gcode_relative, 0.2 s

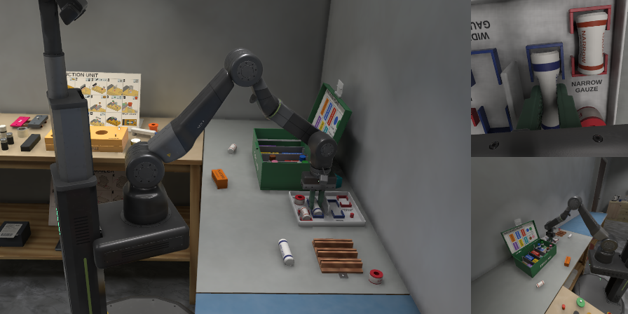R 609 -181 823, 0 0 -100, -93 38 0, 16. Base. Camera -279 -1318 1642, 41 81 -42, 90 -43 4

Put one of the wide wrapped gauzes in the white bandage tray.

G91 G1 X0.0 Y0.0 Z0.0 A0.0 B0.0 C0.0 S28.8
